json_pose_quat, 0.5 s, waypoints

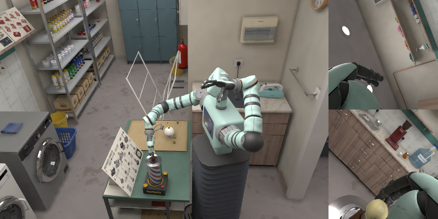R 440 32 1189, -2 8 -100, 26 96 7, 25, tips 13 20 104, 20 58 105, 5 57 105. L 156 257 1711, 81 54 -21, -58 69 -44, 81, tips 13 10 103, 18 -89 104, 3 -90 105. Base. Camera 511 1226 2340, -11 -81 -57, -98 18 -6
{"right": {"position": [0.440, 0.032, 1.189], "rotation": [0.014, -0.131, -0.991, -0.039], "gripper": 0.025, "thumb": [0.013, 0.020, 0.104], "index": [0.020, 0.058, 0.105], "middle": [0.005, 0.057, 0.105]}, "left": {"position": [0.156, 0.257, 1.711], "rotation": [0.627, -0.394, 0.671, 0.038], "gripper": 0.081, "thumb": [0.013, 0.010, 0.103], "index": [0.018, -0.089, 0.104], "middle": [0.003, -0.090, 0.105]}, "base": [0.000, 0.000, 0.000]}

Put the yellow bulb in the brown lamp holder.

{"right": {"position": [0.440, 0.033, 1.181], "gripper": 0.010, "thumb": [0.014, 0.035, 0.100], "index": [0.019, 0.049, 0.103], "middle": [0.005, 0.049, 0.102]}, "left": {"position": [0.156, 0.258, 1.711]}}
